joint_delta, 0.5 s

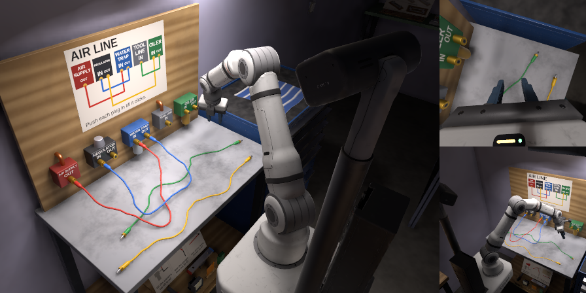R joints 29 33 95 -20 38 54, 578 -346 165, 12 -31 -94, -94 -35 0, 38. Torso joints 590. Base. Camera -149 662 975, 45 -65 -61, -80 -60 5

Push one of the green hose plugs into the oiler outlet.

R560557451452538689500 B500500500
